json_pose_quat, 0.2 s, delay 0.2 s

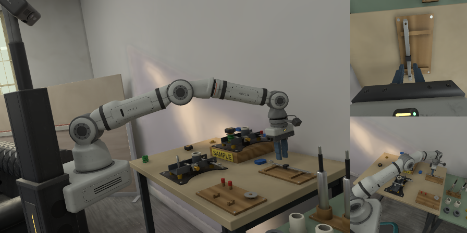R 506 -608 62, 0 0 -100, -93 38 0, 24. Base. Camera -552 -961 417, 77 63 -13, 61 -78 -14
{"arm": {"position": [0.506, -0.608, 0.062], "rotation": [0.002, -0.558, 0.830, -0.002], "gripper": 0.024}, "base": [0.000, 0.000, 0.000]}

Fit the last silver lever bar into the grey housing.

{"arm": {"position": [0.509, -0.603, 0.055], "rotation": [0.002, -0.557, 0.831, -0.001]}}
